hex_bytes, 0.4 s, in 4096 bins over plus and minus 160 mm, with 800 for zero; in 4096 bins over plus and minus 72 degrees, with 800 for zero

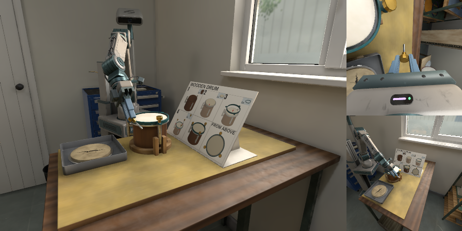R -151 197 684, 37 77 -52, 43 -64 -64, 24. Base. Camera 1252, 0 27 96, 100 0 0

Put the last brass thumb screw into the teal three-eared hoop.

BA975352C8718523EFE34800800800
